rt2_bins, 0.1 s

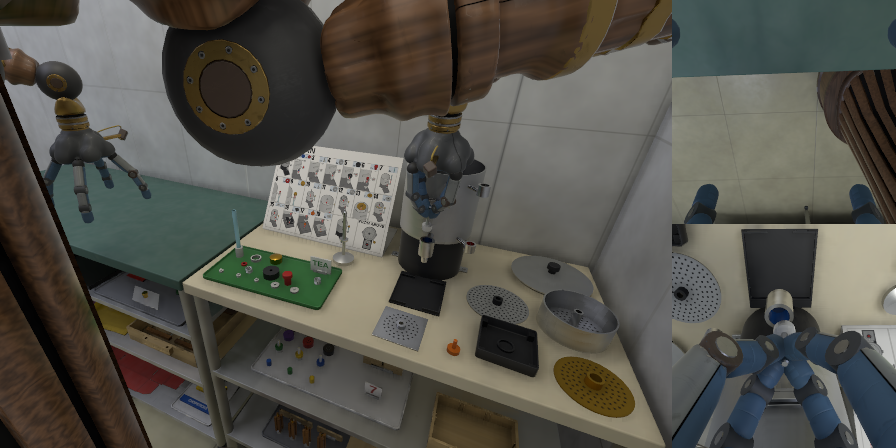R 547 -340 241, 13 1 -99, 70 70 10, 1, tips 0 -10 178, 11 0 178, 0 11 179, -10 0 179. L 354 474 189, 1 0 -100, 68 -74 0, 195, tips 0 110 179, 110 0 179, 0 -110 179, -110 0 179. Base. Camera -147 -403 548, 82 34 -46, 39 -92 2

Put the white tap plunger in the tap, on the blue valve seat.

0 128 127 122 128 128 128 255 128 128 128 128 128 128 128 128 128 128 128 128 128 128 128 128 128 128 0 128 128 128 128 128 128 128 128 128 128 128 128 128 128 128
